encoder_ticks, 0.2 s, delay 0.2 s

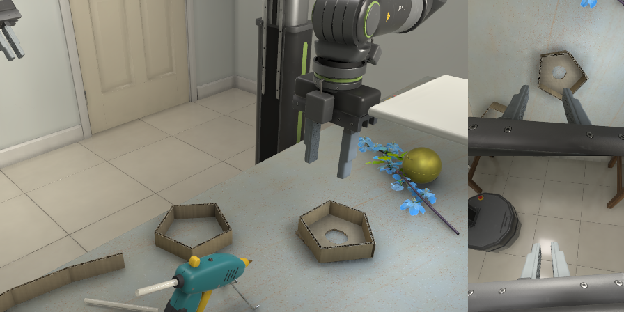R joints 41 22 59 55 -106 84, 599 -236 154, -13 55 -82, 97 23 0, 15. L joints 14 51 77 50 -95 170, 465 554 124, 0 -1 -100, 5 100 0, 49. Torso joints 783. Camera 966 861 445, -62 -62 -48, -71 71 0
2511,2294,2715,2675,840,2999,15,2212,2632,2923,2620,964,3986,49,783

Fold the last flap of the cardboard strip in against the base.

done
